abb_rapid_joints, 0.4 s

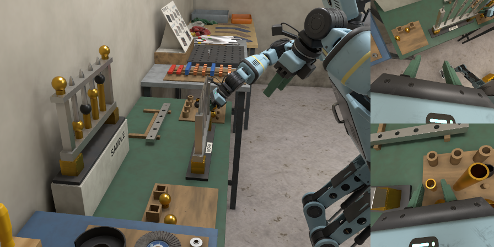R joints 95 55 -93 99 36 -42 58, 623 -294 34, 67 11 -73, 17 -98 1, 43. L joints 154 85 -86 126 -67 91 -167, 381 339 396, 41 -29 -86, -57 -82 0, 56. Torso joints 407. Base. Camera 495 1244 718, 12 -89 -44, -99 -14 0
T_ROB_R: MoveAbsJ [95.3,54.9,-93.2,98.6,36.2,-42.0,58.5], vmax, fine, tool0;
T_ROB_R: g_MoveTo 42.5;
T_ROB_L: MoveAbsJ [154.2,84.8,-85.9,126.5,-67.1,90.7,-166.5], vmax, fine, tool0;
T_ROB_L: g_MoveTo 56.0;
Set_torso [406.8];
Set_base [0.0,0.0,0.0];

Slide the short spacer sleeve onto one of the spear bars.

T_ROB_R: MoveAbsJ [94.5,53.9,-93.1,96.9,35.7,-41.2,58.5], vmax, fine, tool0;
Set_base [0.2,0.0,0.0];
